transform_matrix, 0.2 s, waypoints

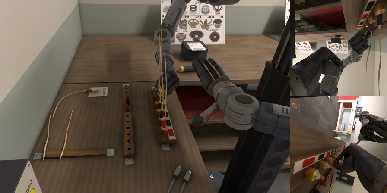R 307 -88 63, 61 51 -61, -64 77 0, 0, tips 14 35 124, 16 57 126, 6 44 65, -10 41 57, -22 42 52. L 199 -59 196, 34 -82 46, 48 57 66, 0, tips 15 -41 123, 22 -51 126, 4 -50 125, -12 -51 122, -27 -53 109. Base. Camera 466 542 493, -14 -82 -56, -99 15 3
right matrix: -0.469 -0.643 0.606 0.307 -0.394 0.766 0.508 -0.088 -0.791 0.000 -0.612 0.063; gripper: 0.000; thumb: 0.014 0.035 0.124; index: 0.016 0.057 0.126; middle: 0.006 0.044 0.065; ring: -0.010 0.041 0.057; little: -0.022 0.042 0.052
left matrix: 0.810 0.481 0.336 0.199 0.000 0.572 -0.820 -0.059 -0.587 0.664 0.463 0.196; gripper: 0.000; thumb: 0.015 -0.041 0.123; index: 0.022 -0.051 0.126; middle: 0.004 -0.050 0.125; ring: -0.012 -0.051 0.122; little: -0.027 -0.053 0.109
base: 0.000 0.000 0.000

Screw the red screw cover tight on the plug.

right matrix: -0.540 -0.473 0.696 0.306 -0.289 0.881 0.374 -0.088 -0.790 0.001 -0.613 0.063; thumb: 0.016 0.044 0.121; index: 0.018 0.047 0.122; middle: 0.006 0.044 0.064; little: -0.022 0.042 0.051
left matrix: 0.809 0.482 0.337 0.199 0.000 0.573 -0.820 -0.059 -0.588 0.663 0.463 0.196; thumb: 0.015 -0.044 0.123; index: 0.021 -0.048 0.125; middle: 0.005 -0.049 0.124
